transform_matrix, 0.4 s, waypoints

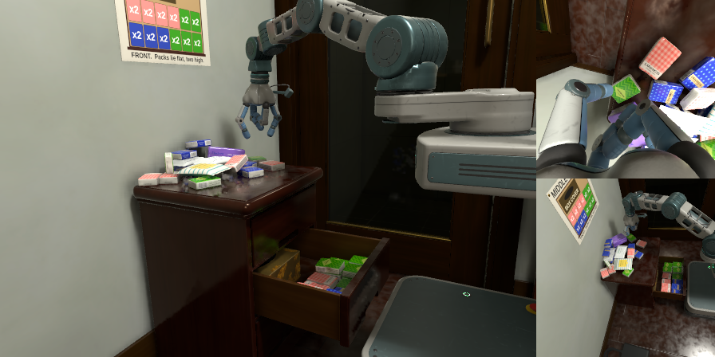R 711 -170 666, 12 -7 -99, 52 85 0, 63, tips 0 -41 158, -23 0 97, 0 41 157, 15 0 129. Base. Camera 45 853 793, 52 -83 -23, -85 -52 -4
matrix: -0.845 0.522 0.117 0.711 0.518 0.853 -0.070 -0.170 -0.136 0.001 -0.991 0.666; gripper: 0.063; thumb: 0.000 -0.041 0.158; index: -0.023 0.000 0.097; middle: 0.000 0.041 0.157; ring: 0.015 0.000 0.129
base: 0.000 0.000 0.000

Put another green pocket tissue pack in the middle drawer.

matrix: -0.845 0.523 0.116 0.721 0.518 0.853 -0.070 -0.176 -0.136 0.001 -0.991 0.578; thumb: 0.000 -0.040 0.158; index: -0.024 0.000 0.098; ring: 0.017 0.000 0.127
